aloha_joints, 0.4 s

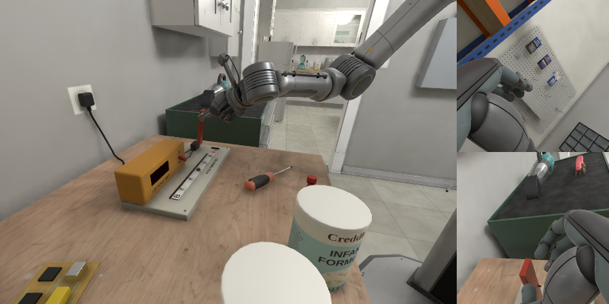R joints 23 24 70 -37 -93 151, 643 -658 137, 52 -59 -62, -75 -67 0, 24, tips 20 26 128, 20 85 130, 8 51 88, -12 48 78, -25 47 70. L joints -2 14 91 12 24 78, 635 336 257, 79 -59 17, -48 -77 -42, 114, tips 18 13 147, 25 -124 148, 5 -124 149, -15 -125 145, -33 -123 122. Torso joints 917. Camera 943 -74 315, -51 -75 -42, -83 55 3
[-0.034, 0.249, 1.590, 0.213, 0.418, 1.354, 1.00, 0.018, 0.013, 0.147, 0.025, -0.124, 0.148, 0.005, -0.124, 0.149, -0.015, -0.125, 0.145, -0.033, -0.123, 0.122, 0.407, 0.422, 1.226, -0.643, -1.622, 2.644, 0.21, 0.020, 0.026, 0.128, 0.020, 0.085, 0.130, 0.008, 0.051, 0.088, -0.012, 0.048, 0.078, -0.025, 0.047, 0.070, 0.917]

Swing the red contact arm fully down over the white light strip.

[-0.034, 0.249, 1.591, 0.213, 0.418, 1.354, 1.00, 0.018, 0.013, 0.147, 0.025, -0.124, 0.148, 0.005, -0.124, 0.149, -0.015, -0.125, 0.145, -0.033, -0.123, 0.122, 0.427, 0.433, 1.177, -0.628, -1.597, 2.651, 0.21, 0.020, 0.027, 0.128, 0.020, 0.084, 0.130, 0.008, 0.052, 0.088, -0.012, 0.048, 0.079, -0.025, 0.047, 0.071, 0.917]
